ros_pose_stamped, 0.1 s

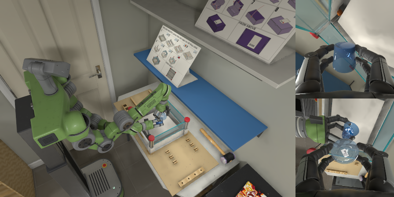R 616 -161 264, 0 1 -100, 97 24 0, 57, tips 19 -35 146, 18 38 146, -18 36 146, -18 -36 146. L 624 -125 146, 93 5 -37, -31 67 -68, 45, tips 19 30 146, 18 -31 146, -18 -35 146, -18 35 146. Base. Camera 117 -812 1240, 36 61 -70, 86 -51 0
right_pose: {position: {x: 0.6156, y: -0.1607, z: 0.2639}, orientation: {x: -0.617, y: -0.787, z: -0.003, w: 0.001}}
right_gripper: {position: 0.0570}
right_thumb: {thumb_x: 0.0189, thumb_y: -0.0354, thumb_z: 0.1458}
right_index: {index_x: 0.0184, index_y: 0.0376, index_z: 0.1459}
right_middle: {middle_x: -0.0184, middle_y: 0.0363, middle_z: 0.1462}
right_ring: {ring_x: -0.0184, ring_y: -0.0362, ring_z: 0.1457}
left_pose: {position: {x: 0.6239, y: -0.1253, z: 0.1459}, orientation: {x: -0.351, y: 0.748, z: -0.210, w: 0.522}}
left_gripper: {position: 0.0450}
left_thumb: {thumb_x: 0.0187, thumb_y: 0.0299, thumb_z: 0.1461}
left_index: {index_x: 0.0184, index_y: -0.0310, index_z: 0.1464}
left_middle: {middle_x: -0.0184, middle_y: -0.0354, middle_z: 0.1462}
left_ring: {ring_x: -0.0184, ring_y: 0.0352, ring_z: 0.1462}
base: {forward: 0.0000, left: 0.0000, turn_left: 0.000}

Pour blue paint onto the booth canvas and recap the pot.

right_pose: {position: {x: 0.6157, y: -0.1606, z: 0.2636}, orientation: {x: -0.617, y: -0.787, z: -0.002, w: 0.001}}
right_gripper: {position: 0.0419}
right_thumb: {thumb_x: 0.0174, thumb_y: 0.0016, thumb_z: 0.1318}
right_index: {index_x: 0.0234, index_y: -0.0154, index_z: 0.1219}
right_middle: {middle_x: -0.0139, middle_y: -0.0158, middle_z: 0.1202}
right_ring: {ring_x: -0.0134, ring_y: 0.0158, ring_z: 0.1217}
left_pose: {position: {x: 0.6268, y: -0.1283, z: 0.1412}, orientation: {x: -0.400, y: 0.737, z: -0.272, w: 0.472}}
left_gripper: {position: 0.0301}
left_thumb: {thumb_x: 0.0186, thumb_y: 0.0018, thumb_z: 0.1352}
left_index: {index_x: 0.0184, index_y: 0.0100, index_z: 0.1284}
left_middle: {middle_x: -0.0184, middle_y: 0.0073, middle_z: 0.1298}
left_ring: {ring_x: -0.0184, ring_y: -0.0068, ring_z: 0.1300}
